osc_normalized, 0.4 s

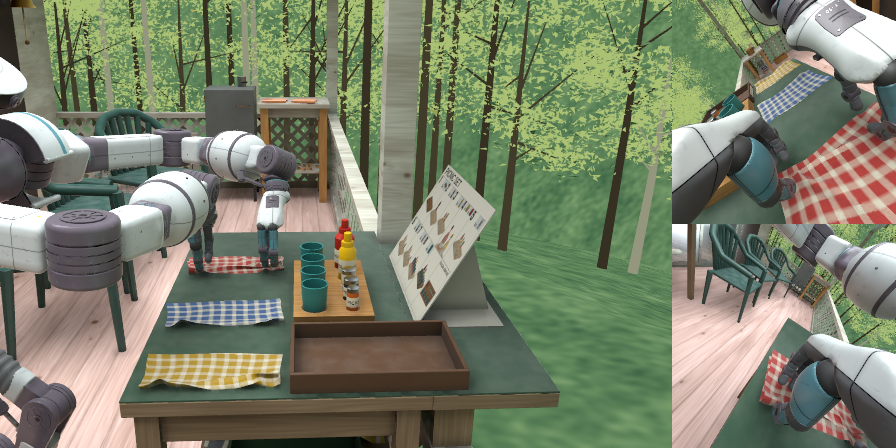R 494 313 37, -1 1 -100, -32 95 1, 32, tips 21 32 153, 30 84 155, 6 84 155. L 656 379 40, -1 2 -100, -32 95 2, 31, tips 21 -32 153, 30 -84 154, 6 -84 155. Base. Camera 1215 -1056 633, -24 92 -31, 97 26 1

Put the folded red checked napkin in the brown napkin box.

[0.002, -0.002, -0.062, 0.000, 0.000, 0.000, 0.47, 0.000, 0.000, 0.000, 0.000, 0.000, 0.000, 0.000, 0.000, 0.000, 0.000, -0.001, -0.077, 0.000, 0.000, 0.000, 0.48, 0.000, 0.000, 0.000, 0.000, 0.000, 0.000, 0.000, 0.000, 0.000, 0.000, 0.000, 0.000]
